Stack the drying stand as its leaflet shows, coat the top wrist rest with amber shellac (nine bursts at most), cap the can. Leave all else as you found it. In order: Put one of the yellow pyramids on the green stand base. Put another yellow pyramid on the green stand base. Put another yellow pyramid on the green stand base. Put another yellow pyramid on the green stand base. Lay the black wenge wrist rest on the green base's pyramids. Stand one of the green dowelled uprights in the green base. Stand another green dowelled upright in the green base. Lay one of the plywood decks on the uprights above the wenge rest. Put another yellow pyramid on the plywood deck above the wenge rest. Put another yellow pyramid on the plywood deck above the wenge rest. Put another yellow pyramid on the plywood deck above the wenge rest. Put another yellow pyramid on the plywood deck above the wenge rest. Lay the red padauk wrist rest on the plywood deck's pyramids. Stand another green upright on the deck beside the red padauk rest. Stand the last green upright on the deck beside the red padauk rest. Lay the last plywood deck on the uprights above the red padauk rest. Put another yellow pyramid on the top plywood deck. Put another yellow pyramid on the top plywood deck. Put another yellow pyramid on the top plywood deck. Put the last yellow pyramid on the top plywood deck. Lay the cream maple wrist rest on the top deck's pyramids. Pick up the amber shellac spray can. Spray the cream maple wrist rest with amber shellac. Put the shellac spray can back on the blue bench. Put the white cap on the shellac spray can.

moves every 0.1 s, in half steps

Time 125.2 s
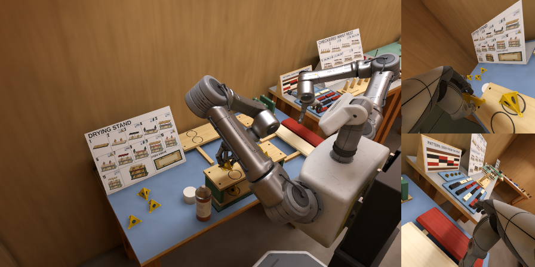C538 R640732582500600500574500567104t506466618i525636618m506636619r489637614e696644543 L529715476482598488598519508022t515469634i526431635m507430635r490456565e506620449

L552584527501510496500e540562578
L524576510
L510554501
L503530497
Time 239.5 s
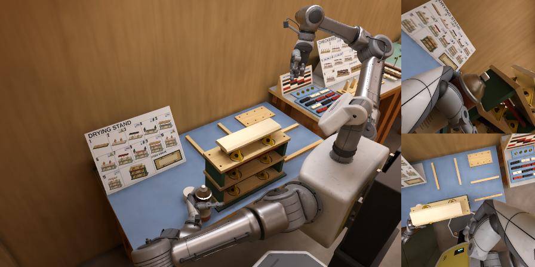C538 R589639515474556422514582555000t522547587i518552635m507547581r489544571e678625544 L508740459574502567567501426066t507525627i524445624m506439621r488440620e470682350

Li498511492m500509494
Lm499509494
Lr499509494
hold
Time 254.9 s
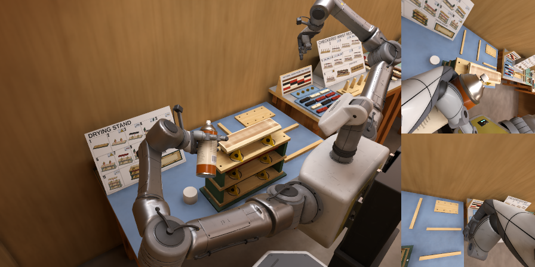C538 R615645575501596474496526596000t522547587i519552634m507547581r489544571e689630541 L514668452596520517527423442062t507524627i521447622m504444619r487445618e480648341

L433608569518452519500
L426614567518450521500
L422616563518450527500
L419618555518450530500
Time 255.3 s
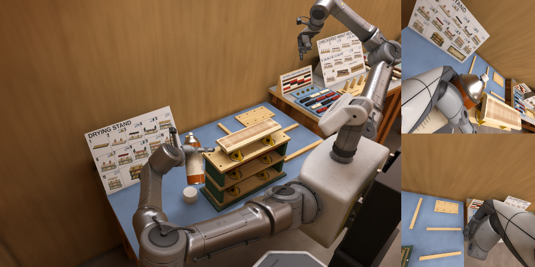C538 R615645575501596474496526596000t522547587i519552634m507547581r489544571e689630541 L498692468582528550555437446062t507524627i521447622m504444619r487445618e478654341

L428610543518456533500
R503498497 L445590529515466533500
L465564518513476527500
L482542510507486521500e489508517
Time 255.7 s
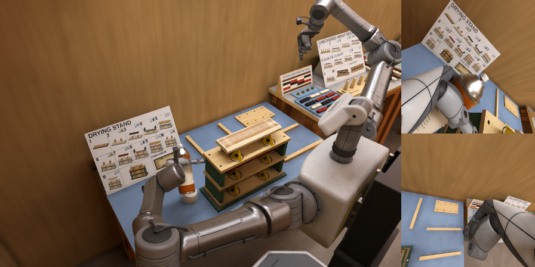C538 R615645575501596474496526596000t522547587i519552634m507547581r489544571e689630541 L487710475563535569576455453062t507524627i521447622m504444619r487445618e475659344

L491528503504492516500e493504516
L493518499503496511500e496498513
L497508500500498508500e496496510
L499502499e497496508
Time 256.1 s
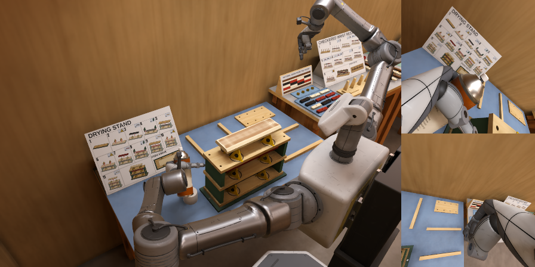C538 R615644575501596474496526596000t522547587i519552634m507547581r489544571e689630541 L486714476559537572580462454062t507524627i521447622m504444619r487445618e474659346

Le499498504
hold
hold
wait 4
L500496497
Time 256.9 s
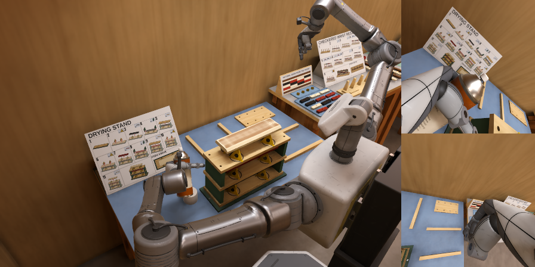C538 R615645575501596474496526596000t522547587i519552634m507547581r489544571e689630541 L486714476559538572580462454062t507524627i521447622m504444619r487445618e474659346

hold
hold
hold
L501498499500500500500
L501502499504500501500
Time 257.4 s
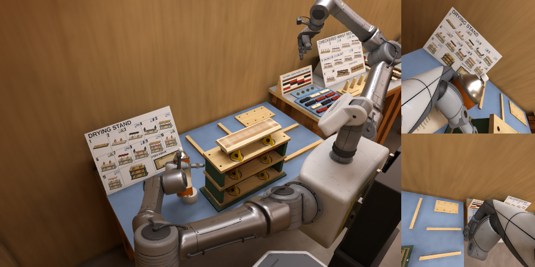C538 R615645575501596474496526596000t522547587i519552634m507547581r489544571e689630541 L486714476559538572580462454062t507524627i521447622m504444619r487445618e474659346

L504510499511500506500
L511520494520502509500
L521524487530504510500e497518503
L535526479537508512500e496524501
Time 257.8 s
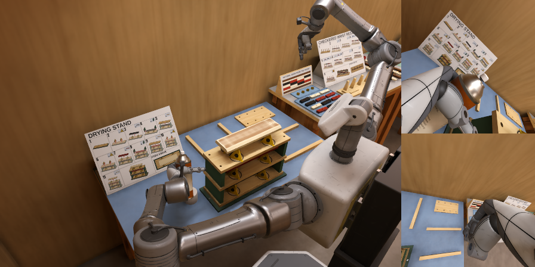C538 R615645575501596474496526596000t522547587i519552634m507547581r489544571e689630541 L487717475558530576581473449062t507524627i521447622m504444619r487445618e474662346

L553520468542514509500e496528504
L568516455542518503500e497532503
L575508448541522499500e497530503
L571502447535522496500e497522503
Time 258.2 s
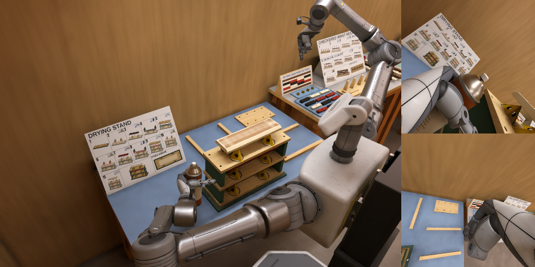C538 R615645575501596474496526596000t522547587i519552634m507547581r489544571e689630541 L500720467566509575575493435062t507524627i521447622m504444619r487445618e473668345

L557496455527520496500
L536496471516514496500
L517498486
hold
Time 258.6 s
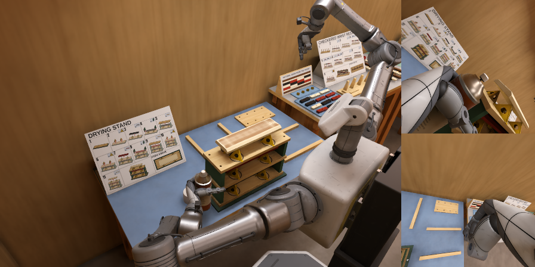C538 R615644575501596474496526596000t522547587i519552634m507547581r489544571e689630541 L508720460573497569569500427062t507524627i521447622m504444619r487445618e473670345

hold
hold
hold
L501514499503500500500
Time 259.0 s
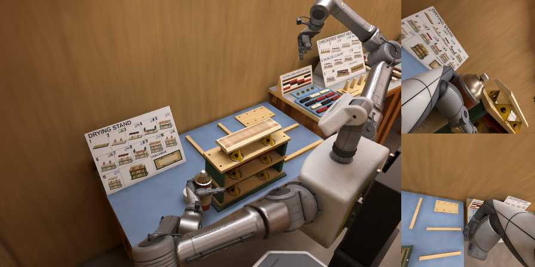C538 R615645575501596474496526596000t522547587i519552634m507547581r489544571e689630541 L508720460573497568568501427062t507524627i521447622m504444619r487445618e473670345

L501532499506500500500
L501556499506500500500
L501568499
L503564497501500501500
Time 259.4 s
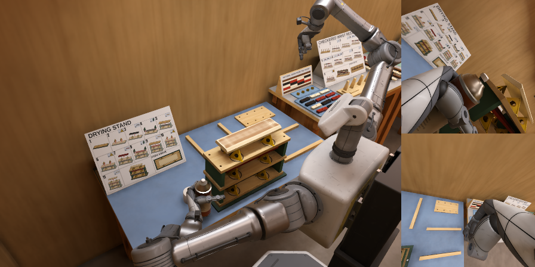C538 R615645575501596474496526596000t522547587i519552634m507547581r489544571e689630541 L508732460573494568568503427062t507524627i521447622m504444619r487445618e471679349

L503548497
L501532499
L503520500
hold
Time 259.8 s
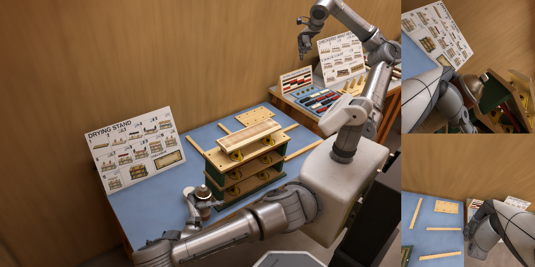C538 R615645575501596474496526596000t522547587i519552634m507547581r489544571e689630541 L508738460573494568568504427062t507524627i521447622m504444619r487445618e470686351

L501500499
L501498499
hold
L501498499500500500500
Lt500498501i500501502m500503498
Lt501494503i499481513m499491505r500497503
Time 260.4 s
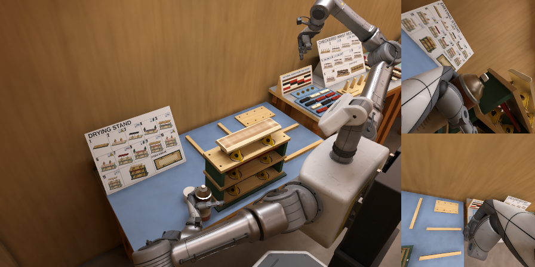C538 R615645575501596474496526596000t522547587i519552634m507547581r489544571e689630541 L508739460573494568568503427062t507524627i521447623m504444620r487445618e470686352

Lt501490504i502455515m499472514r498478512
Lt502487505i501450508m501458516r499461515
Li504466500m502457509r501452508
Li503483497m503472502r503472502
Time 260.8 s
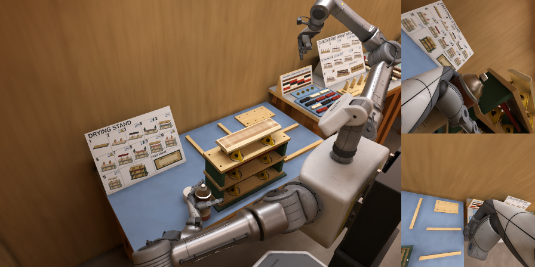C538 R615645575501596474496526596000t522547587i519552634m507547581r489544571e689630541 L508738460573494568568503427097t508512632i522395637m504402637r486406634e470686351

R501498499 Lt500497501i503493498m502485499r503482498
Lr502491499
hold
L497500494i500499500r500498499
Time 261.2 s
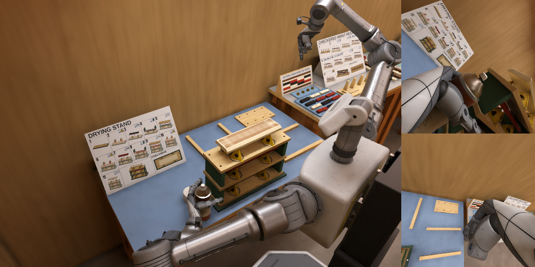C538 R615644575501596474496526596000t522547587i519552634m507547581r489544571e689630541 L508738460573494568568503427103t509510633i525388635m506387636r489387632e470686351

L490500490
L485498484
L482492481
L476470476
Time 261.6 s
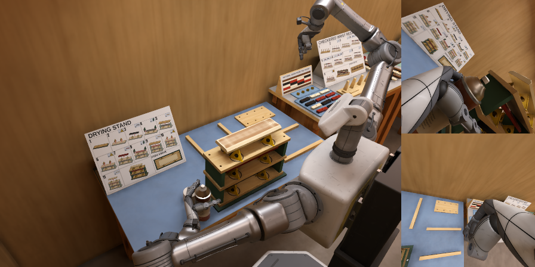C538 R615645575501596474496526596000t522547587i519552634m507547581r489544571e689630541 L505738457573494568568503427103t509509633i525387635m506387636r489387631e471684350

Re499500501 L473446473t500501500e511442475
L470426470e517426466
L472420469
L471416467
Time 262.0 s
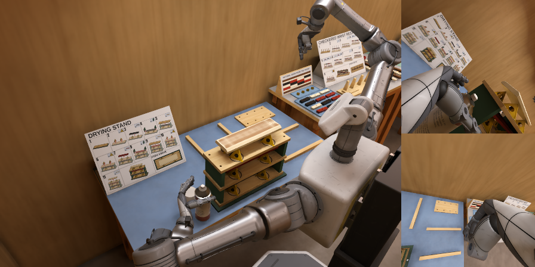C538 R615644575501596474496526596000t522547587i519552634m507547581r489544571e690629541 L499725451573494568569503427103t509511633i525387635m506387636r489387631e475670342

L469416469
L473406473
L478404477
L489416486
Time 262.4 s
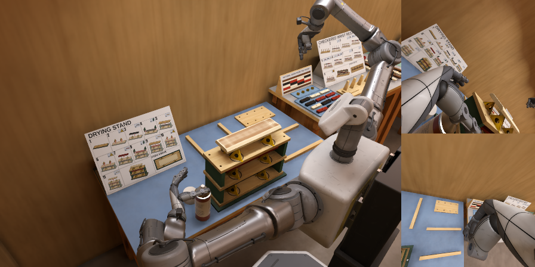C538 R615644575501596474496526596000t522547587i519552634m507547581r489544571e689629541 L494707446573494568568503427103t509510633i525387635m506387636r489387631e484656332

L496440493
L500466500
hold
hold
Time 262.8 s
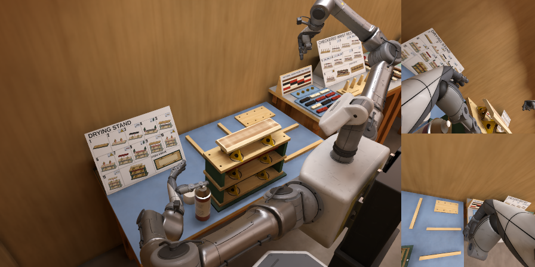C538 R615644575501596474496526596000t522547587i519552634m507547581r489544571e689629541 L493698445573494568568503427103t509510633i525387635m506387636r489387631e487652329

hold
hold
L500502503499498501500
L491512517496494507500
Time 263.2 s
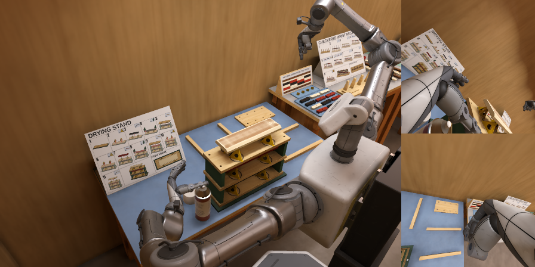C538 R615644575501596474496526596000t522547587i519552634m507547581r489544571e689629541 L493699446572495569569503428103t509510633i525387635m506387636r489387631e487652329

L483526537490490518500
L476540558481486527500
L471554571474484534500
L471566579467484541500e459518552
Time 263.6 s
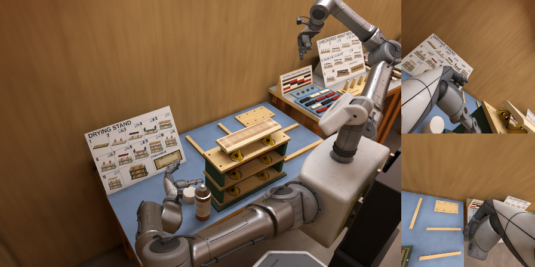C538 R615644575501597474496526596000t522547587i519552634m507547581r489544571e689629541 L487710459564519574574508433103t509510633i525387635m506387636r489387631e482656334

L474576582457488548500e456514563
L480580579450496552500e454512576
L487584569444504552500
L497580554442512552500e460512585
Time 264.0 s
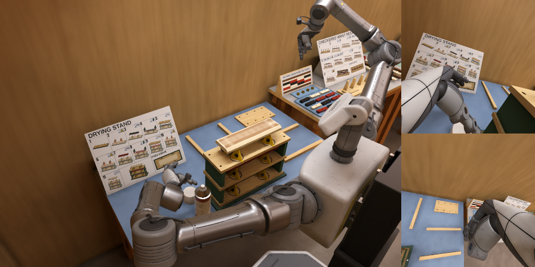C538 R615644575501597474496526596000t522547587i519552634m507547581r489544571e689630541 L482729474549563560571511430103t509510633i525387635m506387636r489387631e473658350

L507574538437518550500e465512585
L515564521437526545500e471510585
L520548509445530538500e477502579
L523534500452532531500e483498573
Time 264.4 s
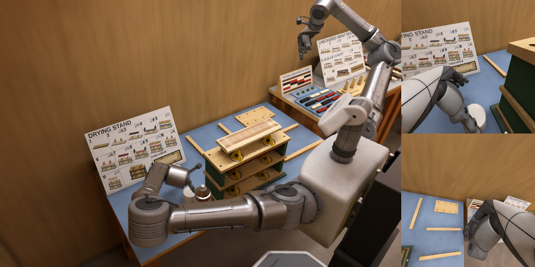C538 R615644575501596474496526596000t522547587i519552634m507547581r489544571e689630541 L485743476534592520555498416103t509510633i525387635m506387636r489387631e467660366

L521522493459528524500e487498561
L517512492469522517500
L510504493482514510500
L506500494491508503500
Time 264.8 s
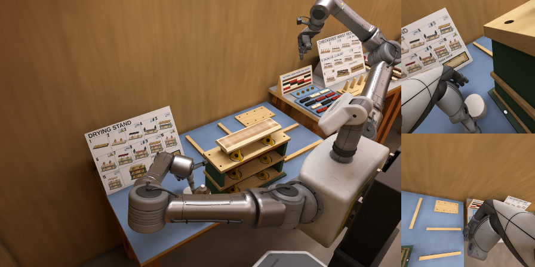C538 R616645575501596474496526596000t522547587i519552634m507547581r489544571e690630541 L487745474525597498543487411103t509510633i525387635m506387636r489387631e465659375

L503500497
L501500499500500500500
hold
Lt500499501i500501501m500501500r500502500
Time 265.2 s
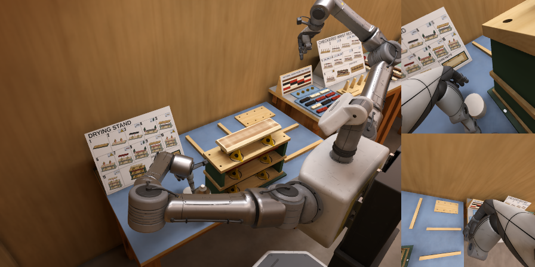C538 R615645575501596474496526596000t522547587i519552634m507547581r489544571e690630541 L487746474525597497543486411103t509510633i525388635m506387636r489387631e465659376

L500510497t501495501i500505501m500505500r500505500
L499526496t501493501i500507501m500508500r500508500
L500548497t501494500i500505500m500510500
L503560497t501496500i500504500m500505500r500506500
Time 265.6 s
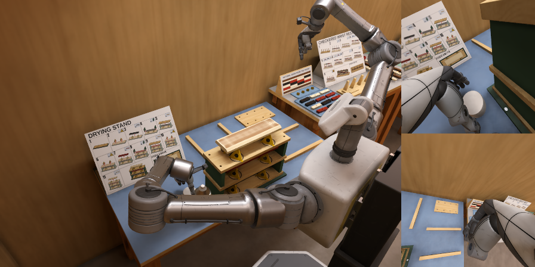C538 R616644575501596474496526596000t522547587i519552634m507547581r489544571e690630541 L487753474525597497543486411090t510503634i525395636m506396635r489395631e464662377

L504558499t501496500i500503500m500504500r500504500
L503542497t500498500i500499500m501500500
L503522497t500488501i500505501m500504500
L503508497t500498500i500501500m500501500
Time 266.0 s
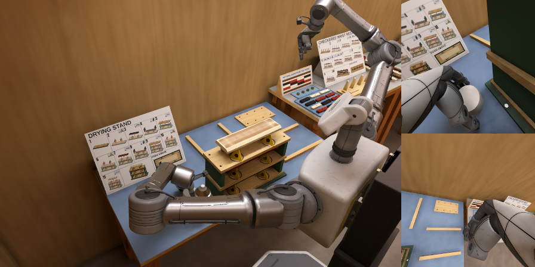C538 R615645575501596474496526596000t522547587i519552634m507547581r489544571e690630541 L488760474525597497543486411080t511495634i525398636m506399635r489398631e464667379

Lt500497500m500501500
Lt499504499i500500499
Lt500501500i500498500m500501500r500502500
Lt500498500i500502500m500504500r500505500
Lt501493500i500505500m500508500r500508500
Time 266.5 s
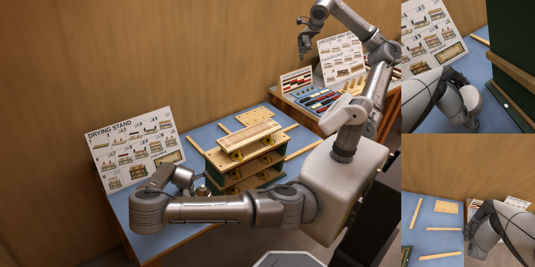C538 R615645575501596474496526596000t522547587i519552634m507547581r489544571e690630541 L488761474525597497543486411079t511496634i525399636m506402635r489402631e464667379

Lt502490500i500510500m500510500r500510500
Lt502490500i500510500m500511500r500511500
Lt502490500i500510500m500511500r500511500
Lt500502500i500510500m500500499r500511500
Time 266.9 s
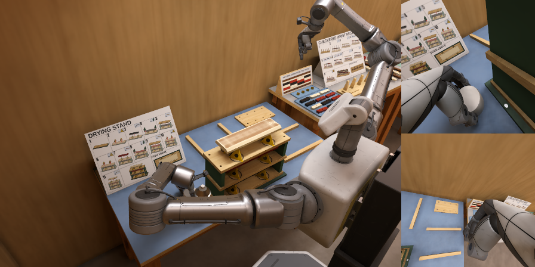C538 R615645575501596474496526596000t522547587i519552634m507547581r489544571e690630541 L488761474525597497543486411060t512488634i525412636m506411636r489416631e464667379

Li500511500r500505500
Lt501490499i500503499m500504499r500499500
L501484499t502472496i499507498m500508499
L501464499t504460492i498514497m500512498
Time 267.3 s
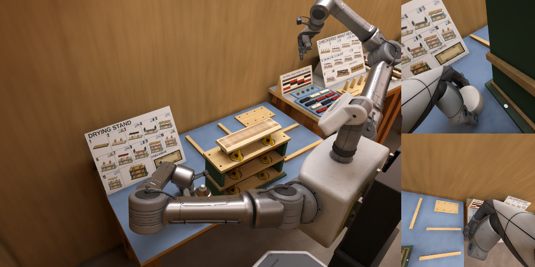C538 R615645575501596474496526596000t522547587i519552634m507547581r489544571e690630541 L488759474525597497543486411058t513486634i525412635m506411635r489417631e464667379

L500434497t503464492i498518497
L500408497t503464492i498522496m500516497r500501500
L501384499t503465492r500503500e513440473
L503368497500500500500t503465491
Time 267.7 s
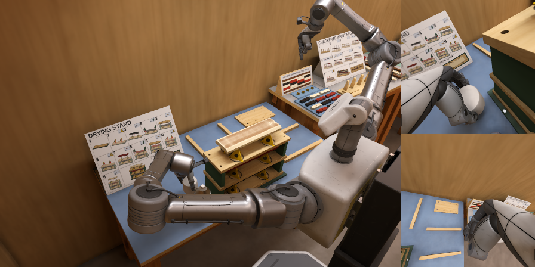C538 R615644575501596474496526596000t522547587i519552634m507547581r489544571e690630541 L487739474524597498543487411057t513485634i525413635m506411635r489418631e466658374

L507360490t503464491
L513362479t503464491
L526376458t503464492r500505499
L540394435t503464492
